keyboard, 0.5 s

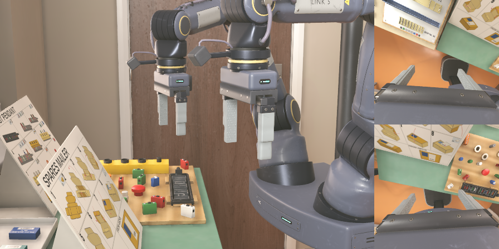R -36 248 1208, 0 100 0, -36 0 93, 110. L 95 206 851, 0 100 0, -36 0 93, 110. Base. Camera 523, 0 20 98, 100 0 0

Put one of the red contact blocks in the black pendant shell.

R> a13 f54 w49 q12 x46
